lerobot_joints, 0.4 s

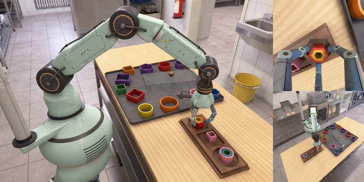R joints 142 54 77 6 56 -59, -507 -375 49, 0 0 -100, 5 -100 0, 59, tips 0 -38 146, 32 19 147, -33 19 146. Torso joints 272. Base. Camera -838 340 705, 58 -59 -56, -72 -70 -1
{"j1.pos": 142.2, "j2.pos": 53.7, "j3.pos": 76.8, "j4.pos": 5.9, "j5.pos": 56.0, "j6.pos": -58.6, "grip.pos": 42, "thumb_x.pos": 0.0, "thumb_y.pos": -37.5, "thumb_z.pos": 146.2, "index_x.pos": 32.5, "index_y.pos": 18.7, "index_z.pos": 146.5, "middle_x.pos": -32.6, "middle_y.pos": 19.0, "middle_z.pos": 146.2, "t1.pos": 271.8, "forward.pos": 0.0, "left.pos": 0.0, "turn_left.pos": 0.0}

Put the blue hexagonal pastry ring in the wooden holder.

{"j1.pos": 139.7, "j2.pos": 52.9, "j3.pos": 72.5, "j4.pos": 5.4, "j5.pos": 60.1, "j6.pos": -59.1, "grip.pos": 48, "thumb_x.pos": 0.0, "thumb_y.pos": -41.8, "thumb_z.pos": 146.1, "index_x.pos": 35.9, "index_y.pos": 21.0, "index_z.pos": 146.5, "middle_x.pos": -36.2, "middle_y.pos": 21.2, "middle_z.pos": 146.2, "t1.pos": 271.8, "forward.pos": 0.0, "left.pos": 0.1, "turn_left.pos": 0.0}
